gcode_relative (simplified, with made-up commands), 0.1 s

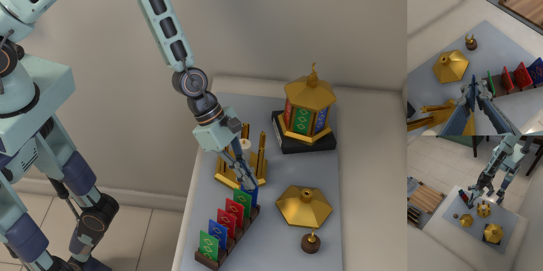R 618 92 126, 58 -10 -81, -17 -98 0, 3. Base. Camera 836 -681 1073, -28 65 -71, 92 40 0

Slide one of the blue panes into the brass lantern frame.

G91 G1 X0.0 Y0.0 Z11.0 A0.0 B0.0 C0.0 S0.0
